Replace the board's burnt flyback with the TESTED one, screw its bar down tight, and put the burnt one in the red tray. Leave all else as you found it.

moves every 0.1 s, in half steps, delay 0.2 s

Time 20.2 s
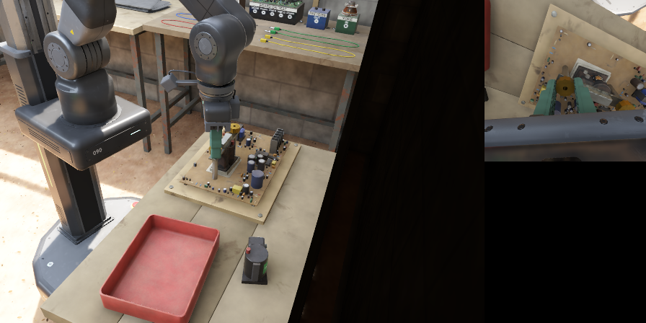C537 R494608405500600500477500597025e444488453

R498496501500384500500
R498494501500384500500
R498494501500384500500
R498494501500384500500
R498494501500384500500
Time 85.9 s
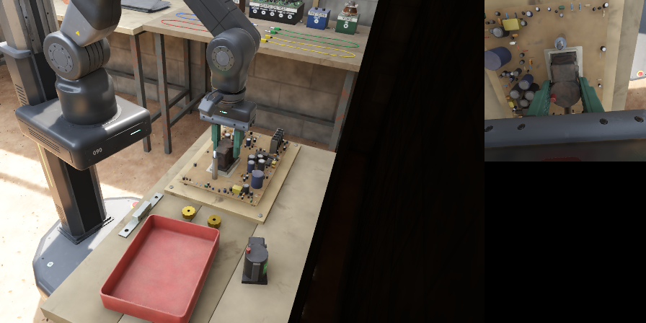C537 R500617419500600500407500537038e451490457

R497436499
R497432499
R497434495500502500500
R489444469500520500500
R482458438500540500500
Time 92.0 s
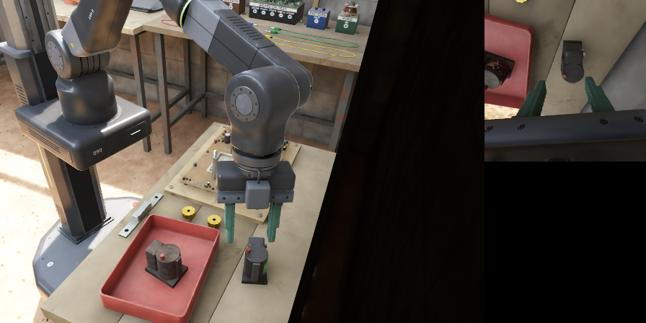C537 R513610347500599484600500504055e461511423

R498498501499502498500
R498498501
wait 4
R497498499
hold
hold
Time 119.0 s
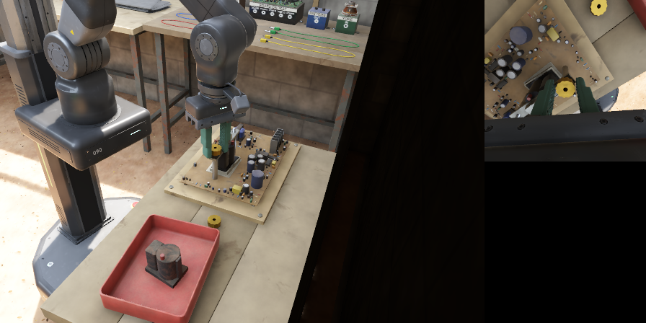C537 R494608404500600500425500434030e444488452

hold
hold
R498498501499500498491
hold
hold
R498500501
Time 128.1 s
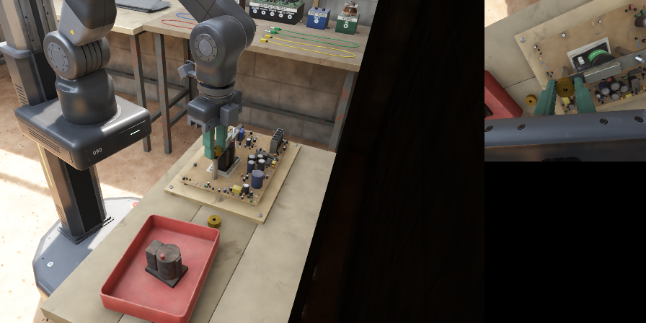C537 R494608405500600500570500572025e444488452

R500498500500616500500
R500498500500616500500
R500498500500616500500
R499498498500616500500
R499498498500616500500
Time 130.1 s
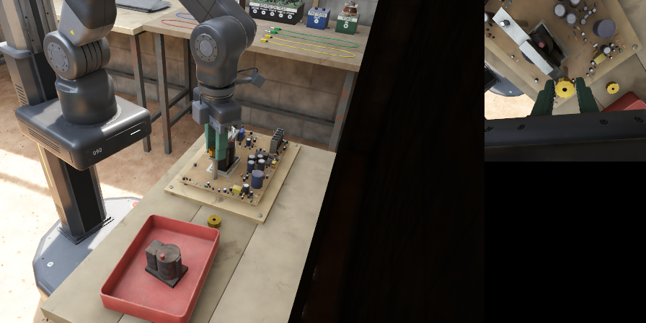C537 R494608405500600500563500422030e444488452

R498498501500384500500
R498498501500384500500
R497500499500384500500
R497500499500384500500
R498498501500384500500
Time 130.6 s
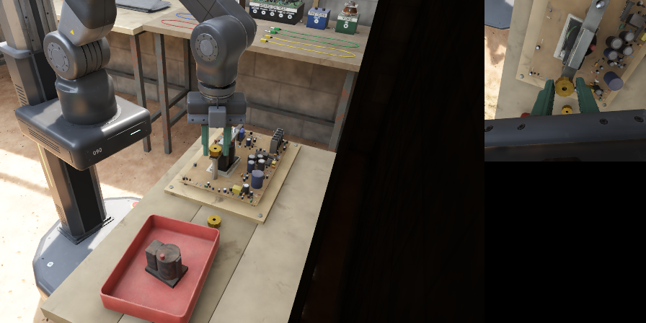C537 R494608404500600500595500531030e444488452

R498498501500384500500
R498498501500386500500
R498498501500386500500
R498498501500384500500
R498498501500384500500
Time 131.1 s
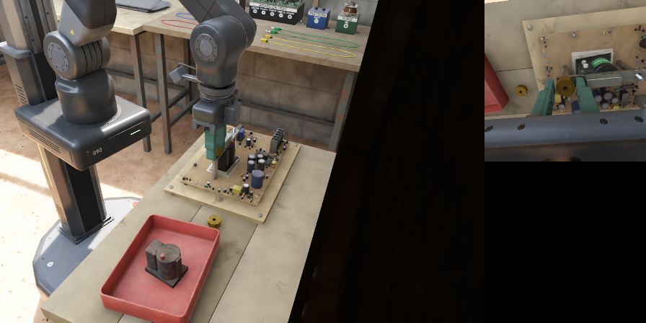C537 R494608404500600500528500596030e444488452

R498498501500384500500
R498498501500384500500
R498500501500384500500
R497500502499384498500
R497498502499384498500
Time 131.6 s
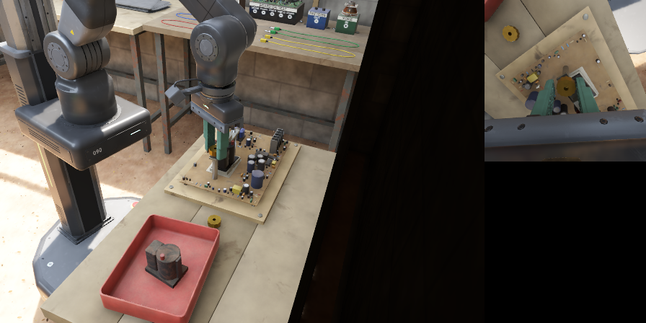C537 R494608404500600500428500569030e444488452

R498496501500384500500
R500498500500384500500
R498500501500384500500
R498500501500392500500
R498498501500434500500
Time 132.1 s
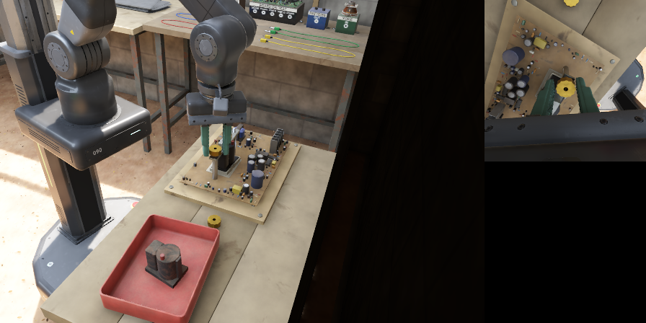C537 R494608404500600500405500468030e444488452

R498498501500476500500
hold
hold
R498498501499502498491
hold
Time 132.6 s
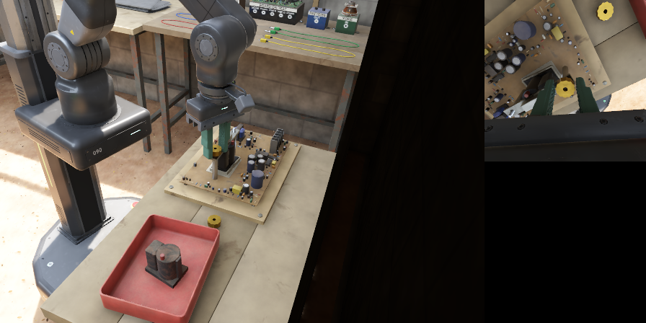C537 R494608404500600500426500433030e444488452

R498498501500500500500
hold
hold
hold
R498500501500508500495
R498500501500548500500
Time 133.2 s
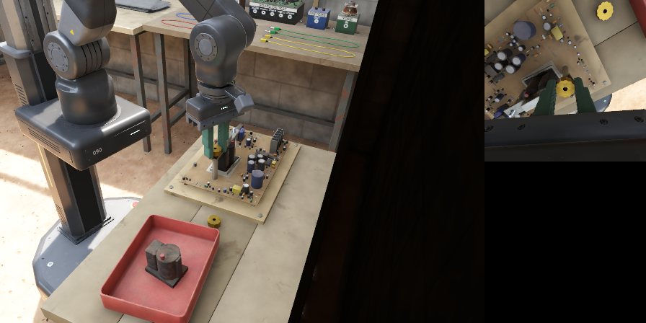C537 R494608404500600500426500433025e444488452

R498500501500592500500
R498500501500612500500
R498500501500616500500
R498500501500616500500
R498500501500616500500
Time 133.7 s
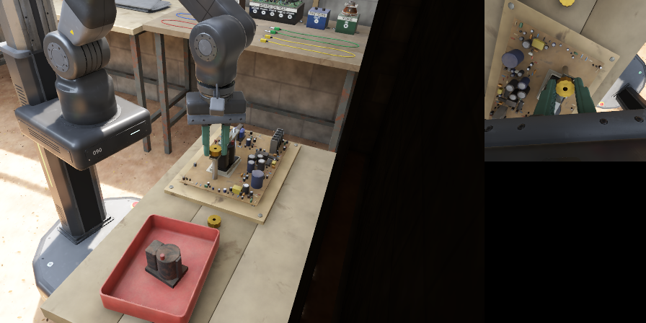C537 R494608404500600500400500495025e444488452

R500500500500616500500
R500500500500616500500
R500500500500616500500
R500500500500616500500
R500500500500616500500
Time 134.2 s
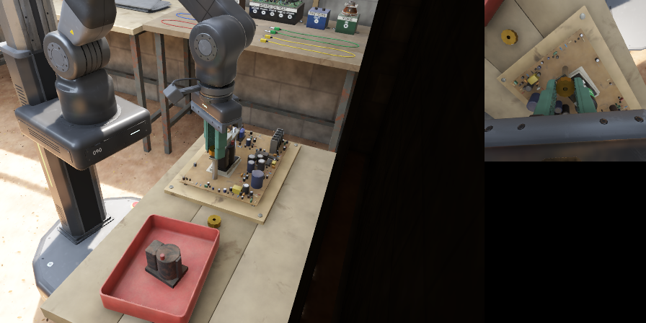C537 R494608405500600500449500586025e444488452

R500500500500616500500
R500500500500616500500
R500500500500616500500
R500500500500616500500
R500500500500616500500
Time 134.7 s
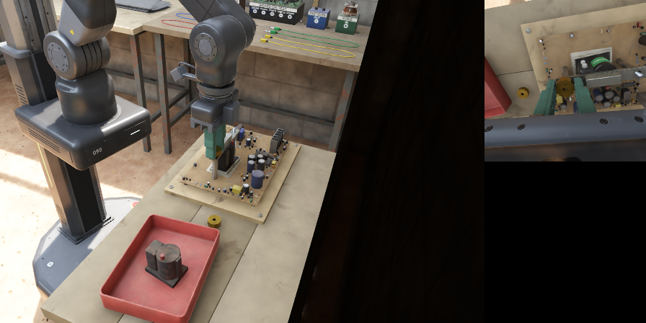C537 R494608405500600500552500585025e444488452

R500500500500616500500
R500500500500616500500
R500500500500616500500
R500500500500616500500
R499500498500616500500
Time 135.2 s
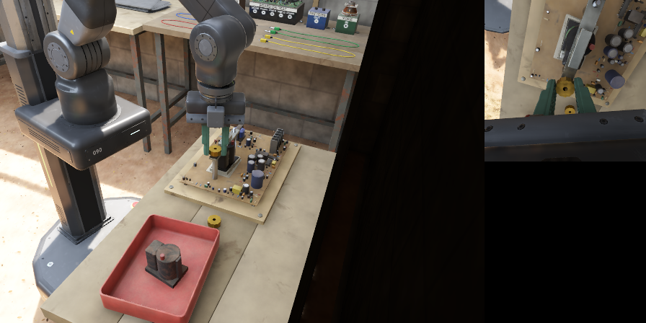C537 R494608405500600500598500482025e444488452

R499500498500616500500
R499500498500616500500
R500500500500616500500
R498500501500616500500
R498500501500608500510
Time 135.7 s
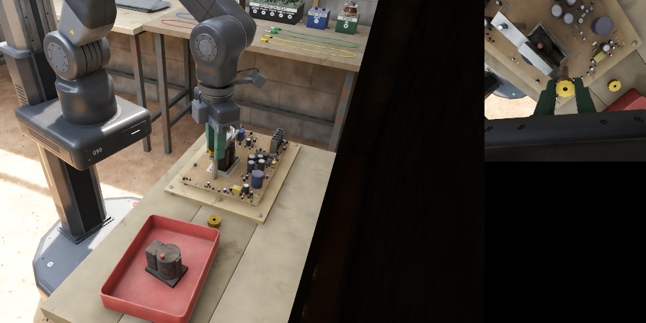C537 R494608405500600500530500405025e444488452

R498500501500568500505
hold
hold
R498500501500500500500
hold
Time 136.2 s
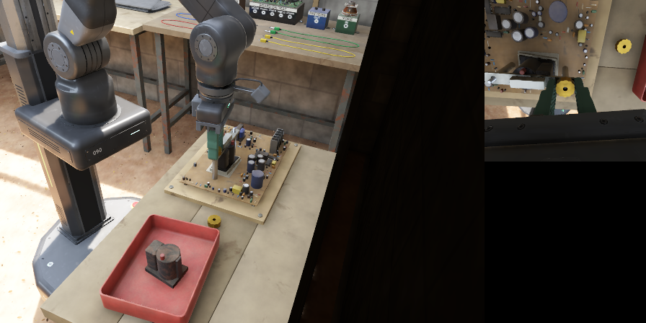C537 R494608405500600500479500402025e444488452

hold
hold
R498498501500492500500
R498498501500454500500
R498498501500412500500
R498500501500392500500
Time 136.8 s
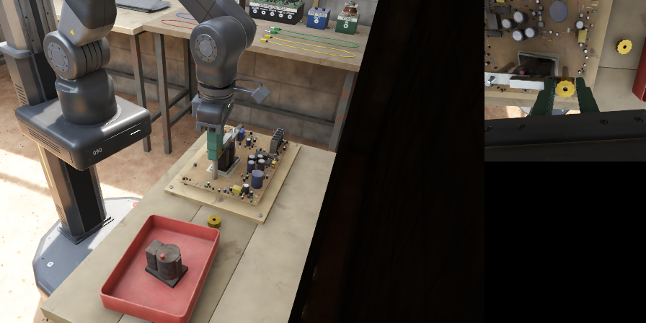C537 R494608405500600500481500402030e444488452

R498500501500388500500
R498498501502388499500
R498498501502390499500
R497498499500390500500
R498498501500388500500
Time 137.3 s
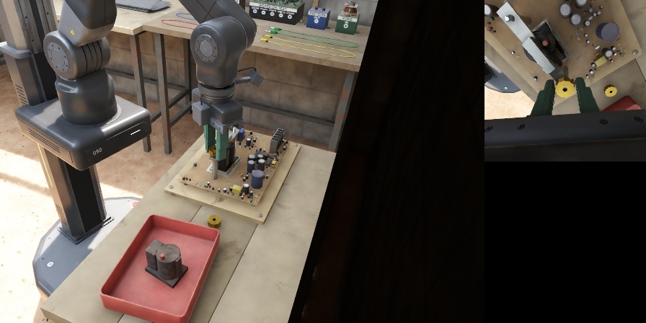C537 R494608405500600501576501435030e444488452

R498498501500388500500
R498500501500388500500
R498500501500388500500
R498498501500388500500
R498498501500390500500
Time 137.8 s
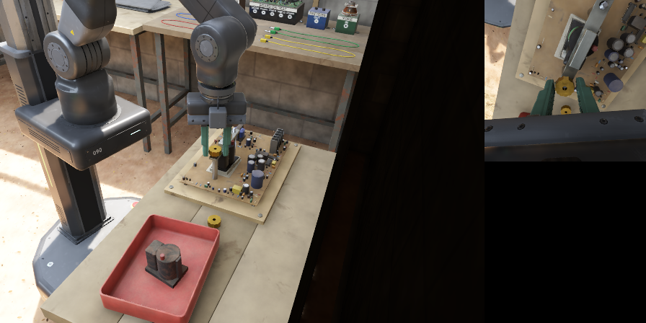C537 R494609404499600500594500533030e444488452

R498498501500390500500
R498498501500388500500
R498498501500388500500
R498500501500388500500
R498500501500388500500
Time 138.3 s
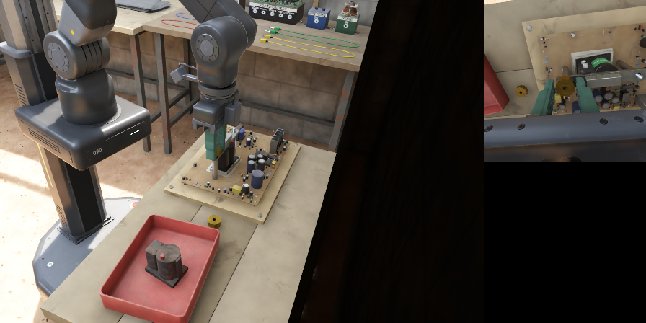C537 R494608404499600500529500596030e444488452

R498498501500388500500
R498498501500390500500
R498498501500390500500
R498498501500388500500
R498498501500388500500
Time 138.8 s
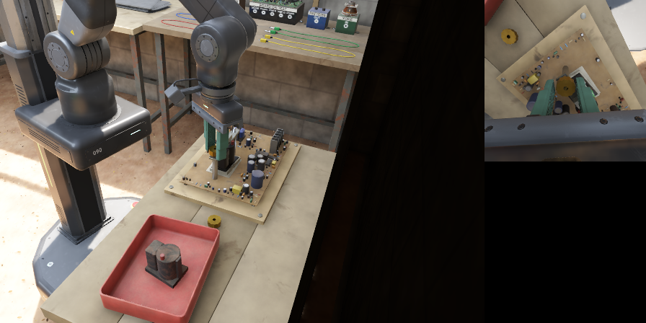C537 R494608405500600500432500573030e444488452

R498500501500396500500
R498500501500436500500
R498498501502476499500
hold
hold
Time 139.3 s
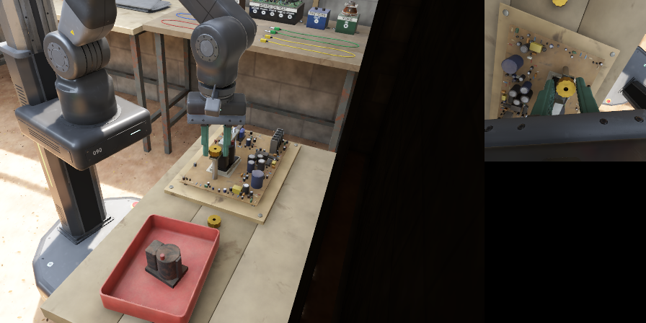C537 R494609405500600500400500490030e444488452

R498500501499502498470
hold
hold
R498498501
R500498500500508500500
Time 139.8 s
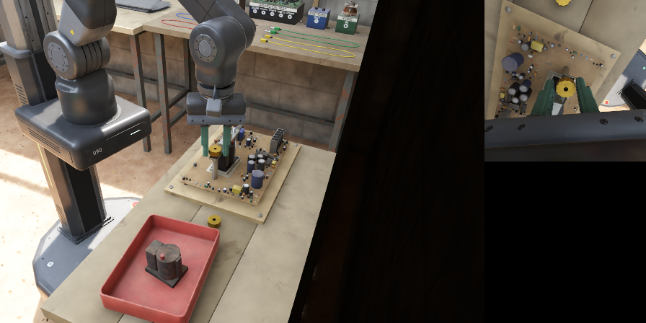C537 R494609405501600500400501490029e444488452

R500498500500550500500
R500498500500594500500
R498498501500614500500
R498498501500620500500
R498498501500620500500
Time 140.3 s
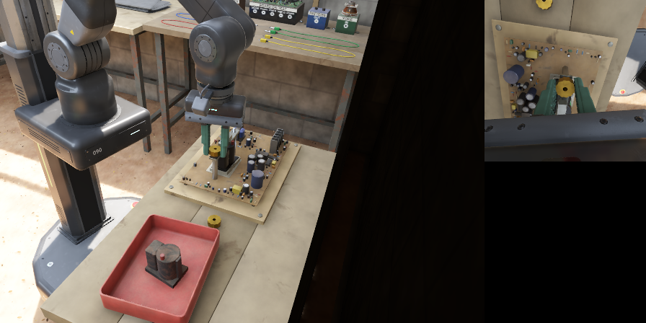C537 R494609405500600500403500526025e444488452

R498498501500618500500
R498498501500618500500
R498498501500620500500
R498498501500620500500
R498498501500618500500
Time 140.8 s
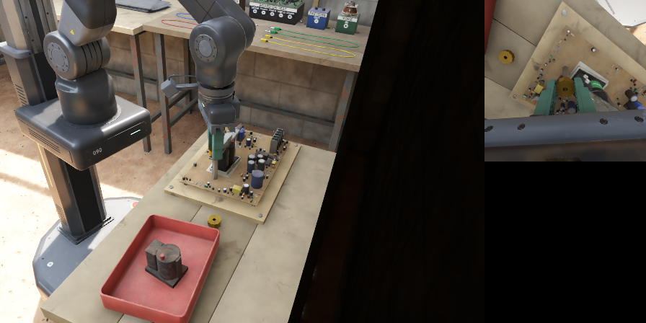C537 R494609405500600500480500598025e444488452

R498498501500618500500
R498498501500620500500
R498498501500620500500
R498498501500618500500
R498498501500618500500
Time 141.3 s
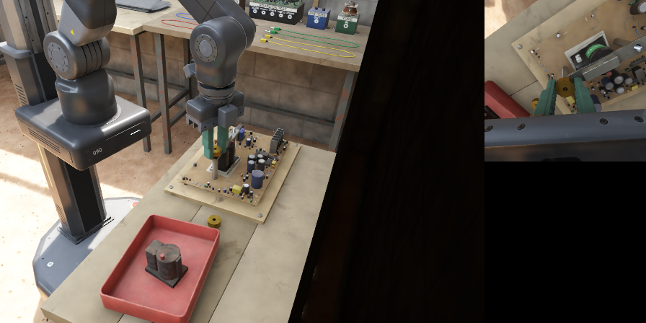C537 R494609405500600500580500561025e444488452

R498498501500614500500
R498498501500586500500
R498498501500554500500
R498498501500540500500
R498498501500538500500
